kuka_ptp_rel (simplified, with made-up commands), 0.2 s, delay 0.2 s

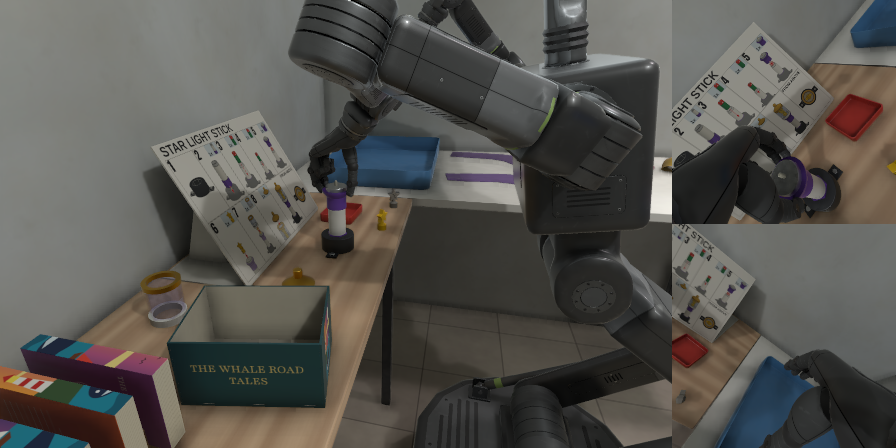R joints 128 85 -69 115 95 -102 30, 375 -403 334, 0 0 -100, 100 0 0, 96, tips 15 -12 123, 21 106 124, 4 106 125, -13 107 122, -28 104 102. L joints 127 26 -110 122 68 -63 86, 450 11 140, 0 0 -100, -95 32 0, 51, tips 15 -12 125, 24 -78 126, 6 -79 125, -9 -41 57, -21 -41 52. Torso joints 181. Base. Camera 197 812 415, 28 -88 -39, -96 -29 -3

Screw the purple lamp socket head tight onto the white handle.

L: PTP_REL {A1 -2.55, A2 2.55, A3 1.57, A4 -3.82, A5 12.61, A6 5.84, A7 -27.05}
L: GRIP(36.6)
L: SET_ring({ring_x -0.3, ring_y -1.2, ring_z -0.6})
